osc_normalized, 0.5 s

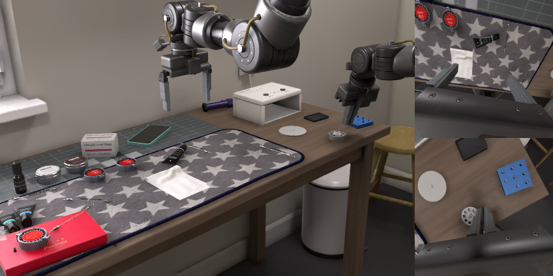R 469 -264 50, 33 -9 -94, -27 -96 0, 5. L 594 218 182, 0 0 -100, 0 -100 0, 110. Camera -391 874 546, 75 -55 -37, -60 -80 -4

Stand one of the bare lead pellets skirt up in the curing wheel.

[-0.053, 0.178, -0.075, 0.000, 0.000, 0.000, 0.89, 0.000, 0.000, 0.000, 0.000, 0.000, 0.000, -1.00]
